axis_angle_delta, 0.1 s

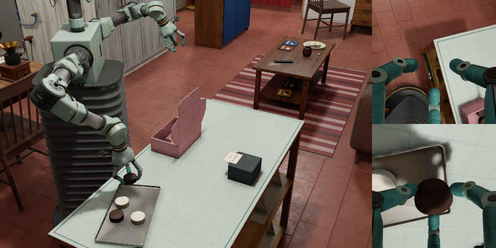R 266 -488 79, 15 9 -99, 75 64 17, 51, tips 0 -33 146, 29 17 146, -29 17 146. L 472 346 334, 45 14 -88, 88 -25 41, 50, tips 0 33 147, 29 -17 147, -29 -16 147. Base. Camera 476 -1827 1097, 1 86 -50, 100 -2 -1

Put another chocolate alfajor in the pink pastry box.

right position: 4.3 3.5 5.0; rotation: -0.90 -0.43 0.05 5.7; gripper: 3.6; thumb: 0.0 0.7 -0.2; index: -0.9 -0.5 -0.3; middle: 1.0 -0.5 -0.3
left position: 0.0 0.0 0.0; rotation: -0.98 0.15 -0.09 0.1; gripper: 5.0; thumb: 0.0 0.0 0.0; index: 0.0 0.0 0.0; middle: 0.0 0.0 0.0
base: 0.0 0.0 0.0
